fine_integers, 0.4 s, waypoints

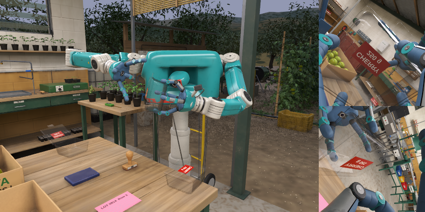R 527 -224 378, 64 72 -28, 77 -55 33, 61, tips 0 22 87, 77 0 122, 0 96 108, -79 0 121. L 559 -132 325, 16 -95 26, -5 26 96, 95, tips 0 49 124, 58 0 123, 0 -59 124, -60 0 124. Camera 1351 -146 451, -98 1 -21, 1 100 0
52719,-22367,37789,-19073,-12940,-16687,6066,0,2230,8654,7675,0,12186,0,9635,10770,-7923,0,12103,55878,-13232,32535,13022,1079,1455,9490,0,4905,12401,5838,0,12346,0,-5925,12395,-6008,0,12376

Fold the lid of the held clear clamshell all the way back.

53054,-21149,40464,-20723,-16035,-16986,6062,0,2235,8618,7627,0,12209,0,9671,10735,-8371,0,11811,55880,-13215,32513,13039,1090,1474,8026,0,1673,11623,-162,-300,10546,0,43,10795,92,-300,10776
